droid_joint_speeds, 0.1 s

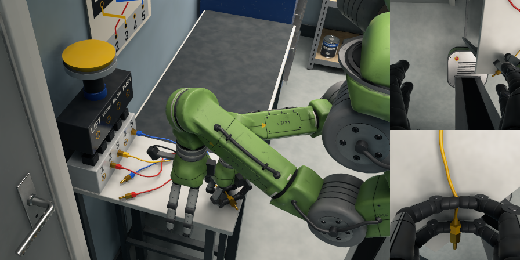R joints -37 -40 57 79 139 120 -49, 309 -27 3, 0 -1 -100, -70 -71 0, 0, tips 19 0 128, 18 10 129, -18 10 127, -18 -9 127. L joints -9 -57 96 78 110 159 -150, 357 152 187, 0 0 -100, 0 -100 0, 126, tips 18 74 147, 18 -74 147, -18 -74 147, -18 74 147. Torso joints 748. Base. Camera 185 722 932, 21 -71 -67, -95 -30 3

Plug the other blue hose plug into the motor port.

[-0.01, 0.02, -0.01, -0.01, 0.00, 0.00, 0.05, 1.00, 0.000, 0.000, 0.000, 0.000, 0.000, 0.000, 0.000, 0.000, 0.000, 0.000, 0.010, -0.002, 0.00, 0.00, 0.00, 0.00, 0.00, 0.00, 0.00, 0.00, 0.000, 0.000, 0.000, 0.000, 0.000, 0.000, 0.000, 0.000, 0.000, 0.000, 0.000, 0.000, 0.000, 0.000, 0.000, 0.00]
